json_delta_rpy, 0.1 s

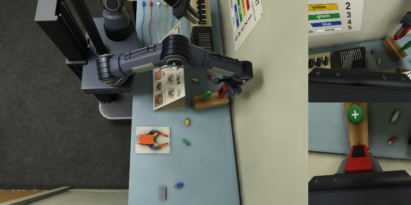R 626 -269 975, 1 0 -100, -14 99 0, 42. L 473 62 1125, 76 -25 -61, -31 -95 0, 28. Base. Camera 257 -612 1917, 0 30 -96, 100 -3 -1

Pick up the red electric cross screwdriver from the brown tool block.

{"right": {"position": {"x": -0.7, "y": 0.1, "z": 18.3}, "grip": 0.29}, "left": {"position": {"x": -0.3, "y": -0.1, "z": 0.1}}}
